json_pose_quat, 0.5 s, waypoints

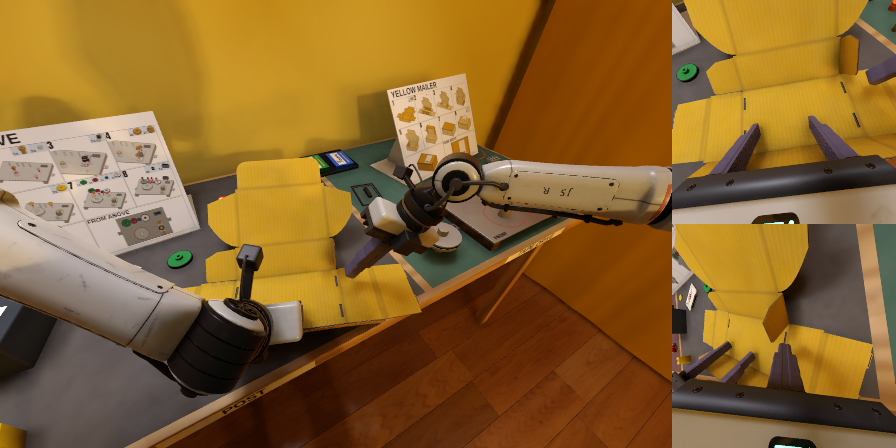R 469 -103 53, 13 53 -84, 1 -85 -53, 0. L 420 61 19, 58 -3 -81, -5 -100 0, 90. Base. Camera 151 -14 454, 75 -13 -65, -17 -99 0
{"right": {"position": [0.469, -0.103, 0.053], "rotation": [0.276, -0.959, 0.015, -0.063], "gripper": 0.000}, "left": {"position": [0.420, 0.061, 0.019], "rotation": [0.008, 0.951, -0.024, 0.307], "gripper": 0.090}, "base": [0.000, 0.000, 0.000]}

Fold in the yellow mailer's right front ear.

{"right": {"position": [0.367, -0.159, 0.064], "rotation": [0.292, -0.956, 0.014, 0.036]}, "left": {"position": [0.419, 0.061, 0.004], "rotation": [0.007, 0.956, -0.024, 0.292]}}
